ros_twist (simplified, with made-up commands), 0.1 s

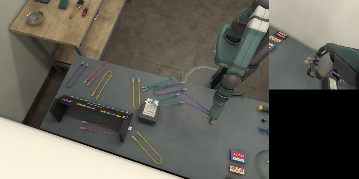R 135 605 1107, -7 3 -100, 25 97 1, 11, tips 18 29 107, 18 65 108, 6 45 63. Base. Camera 407 937 2090, 16 -35 -93, -95 -30 -5

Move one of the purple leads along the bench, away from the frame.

twist: {linear: {x: -0.013, y: -0.006, z: -0.073}, angular: {x: 0.00, y: 0.00, z: 0.00}}
gripper: {position: 0.000}
thumb: {thumb_x: 0.000, thumb_y: 0.000, thumb_z: 0.000}
index: {index_x: 0.000, index_y: 0.000, index_z: 0.000}
middle: {middle_x: 0.000, middle_y: 0.000, middle_z: 0.000}
cmd_vel: {linear: {x: 0.000, y: 0.000}, angular: {z: 0.00}}
